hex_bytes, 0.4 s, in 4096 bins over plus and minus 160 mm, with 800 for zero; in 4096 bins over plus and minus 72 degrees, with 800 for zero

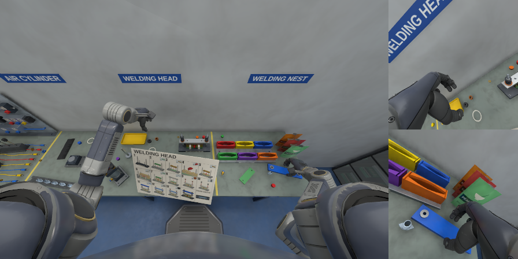R 566 783 259, 0 100 0, 27 0 96, 48, tips 15 16 124, 24 78 126, 7 78 126, -10 41 66, -21 39 59. L -247 537 416, 0 100 0, -1 0 -100, 52, tips 15 -13 124, 24 -80 126, 7 -80 125, -10 -40 66, -21 -39 60. Base. Head 0 54. Camera 821, 0 81 58, 100 0 0

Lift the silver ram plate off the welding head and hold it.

8028073E88008008009CE8018108018007F08007FF7EE8008007F37FE7F9802812800800800800800800757800800800800800800800800800800800800800800800800800800800800
